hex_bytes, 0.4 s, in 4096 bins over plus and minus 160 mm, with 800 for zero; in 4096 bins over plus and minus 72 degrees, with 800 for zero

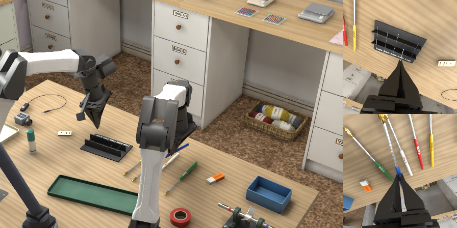R 35 1100 1410, 10 97 23, -70 -9 71, 8. L -218 1084 1526, 22 97 9, -92 18 35, 0. Camera 1978, 2 56 83, 100 -3 0

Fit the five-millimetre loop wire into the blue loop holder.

8649577117F884BA3CFFF8357BC6527CA5BC65DFFF
